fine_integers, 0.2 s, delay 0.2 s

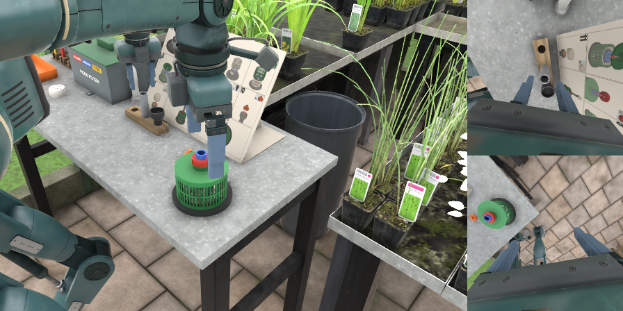R 397 -273 1077, 0 0 -100, 0 -100 0, 110. L 373 309 910, -1 0 -100, 100 10 -1, 44. Base. Camera 275 -745 1409, 27 77 -58, 95 -32 2
39663,-27321,107688,-31410,2,5,11000,37298,30890,91010,-21124,-23242,117,4445,0,0,0

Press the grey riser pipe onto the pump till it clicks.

39653,-27326,107683,-31413,1,2,11000,37247,30765,89957,-21148,-23207,91,4445,-2,3,2
